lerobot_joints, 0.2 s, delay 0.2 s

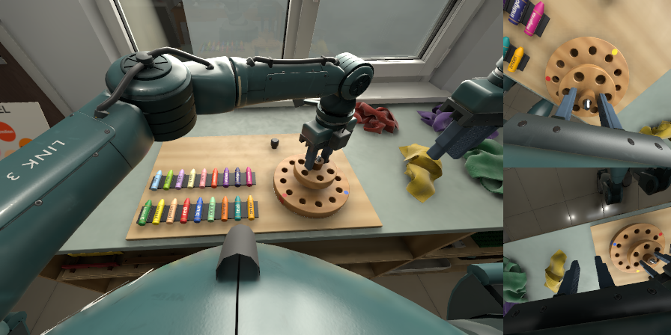R joints 117 82 -94 120 -75 108 -140, 336 -368 232, 0 0 -100, 0 100 0, 29. L joints 97 -21 -98 55 102 -85 100, 426 -185 119, -1 -1 -100, 43 -90 0, 39. Torso joints 282. Base. Head -3 49. Camera 107 -4 468, 66 -3 -75, -5 -100 0
{"right_j1.pos": 116.7, "right_j2.pos": 82.5, "right_j3.pos": -93.8, "right_j4.pos": 120.0, "right_j5.pos": -75.4, "right_j6.pos": 107.8, "right_j7.pos": -140.3, "right_grip.pos": 26, "left_j1.pos": 96.9, "left_j2.pos": -20.8, "left_j3.pos": -98.1, "left_j4.pos": 55.1, "left_j5.pos": 102.0, "left_j6.pos": -84.8, "left_j7.pos": 100.4, "left_grip.pos": 36, "t1.pos": 282.3, "forward.pos": 0.0, "left.pos": 0.0, "turn_left.pos": 0.0, "pan.pos": -2.9, "tilt.pos": 48.7}

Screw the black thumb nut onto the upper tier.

{"right_j1.pos": 113.3, "right_j2.pos": 75.9, "right_j3.pos": -95.1, "right_j4.pos": 118.0, "right_j5.pos": -76.8, "right_j6.pos": 102.9, "right_j7.pos": -136.7, "right_grip.pos": 39, "left_j1.pos": 101.7, "left_j2.pos": -18.6, "left_j3.pos": -93.3, "left_j4.pos": 56.8, "left_j5.pos": 103.8, "left_j6.pos": -89.9, "left_j7.pos": 100.6, "left_grip.pos": 36, "t1.pos": 282.3, "forward.pos": -0.1, "left.pos": 0.0, "turn_left.pos": 0.0, "pan.pos": -2.9, "tilt.pos": 48.7}
